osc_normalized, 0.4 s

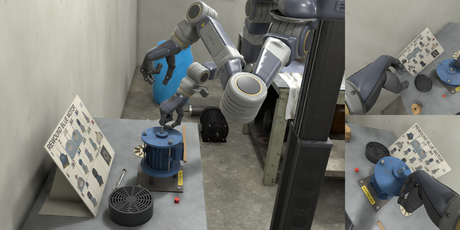R 397 -62 192, -1 0 -100, 89 45 0, 0, tips 18 36 106, 19 56 109, 6 44 64, -10 42 57, -22 42 52. L 443 165 472, 2 1 -100, -98 17 -2, 26, tips 15 -27 124, 24 -67 125, 7 -67 125, -10 -40 66, -21 -39 59. Base. Camera 406 1308 898, -1 -90 -43, -100 -2 5

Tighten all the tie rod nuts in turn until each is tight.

[-0.005, -0.004, -0.006, -0.006, 0.008, -0.471, 1.00, 0.000, 0.006, -0.005, 0.000, 0.000, 0.000, 0.000, 0.006, -0.007, 0.000, 0.006, -0.005, 0.000, 0.000, 0.000, 0.000, 0.000, 0.000, 0.000, 0.000, 0.000, 0.45, 0.000, 0.000, 0.000, 0.000, 0.000, 0.000, 0.000, 0.000, 0.000, 0.000, 0.000, 0.000, 0.000, 0.000, 0.000, 0.000, 0.000, 0.000]
